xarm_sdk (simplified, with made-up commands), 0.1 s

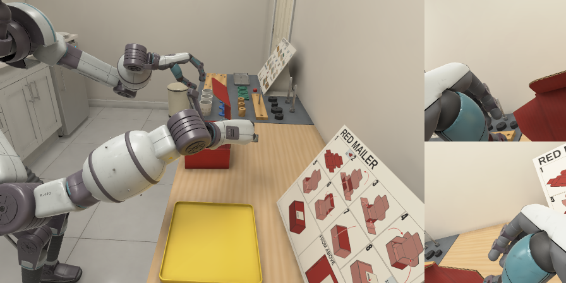R 891 -180 1049, 1 86 -51, 100 -1 0, 24, tips 21 36 153, 30 80 154, 6 80 155. L 745 179 1093, 62 11 -77, -68 -42 -60, 24, tips 22 -36 153, 29 -80 154, 6 -80 155. Base. Camera 847 -1011 1460, -3 88 -47, 100 4 3
right.set_servo_cartesian([891.4, -180.2, 1049.2, 179.9, -59.2, 89.7])
right.set_gripper_position(171)
right.move_thumb(21.2, 35.6, 153.2)
right.move_index(30.1, 79.9, 154.2)
right.move_middle(5.6, 80.1, 154.7)
left.set_servo_cartesian([745.5, 179.2, 1093.4, -142.0, -10.8, -66.3])
left.set_gripper_position(169)
left.move_thumb(21.7, -36.0, 153.3)
left.move_index(29.5, -79.9, 154.4)
left.move_middle(6.0, -80.3, 154.6)
base.move(0.0, 0.0, 0.0)

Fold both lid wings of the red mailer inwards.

right.set_servo_cartesian([891.4, -180.1, 1048.5, 180.0, -59.2, 89.7])
right.set_gripper_position(168)
right.move_thumb(21.1, 36.0, 153.2)
right.move_index(30.0, 80.5, 154.3)
right.move_middle(5.6, 80.0, 154.7)
left.set_servo_cartesian([758.1, 200.2, 1092.2, -153.2, -20.0, -68.8])
left.move_thumb(21.8, -36.0, 153.3)
left.move_index(30.1, -79.4, 154.3)
left.move_middle(6.3, -80.2, 154.5)
base.move(0.0, 0.1, 0.0)
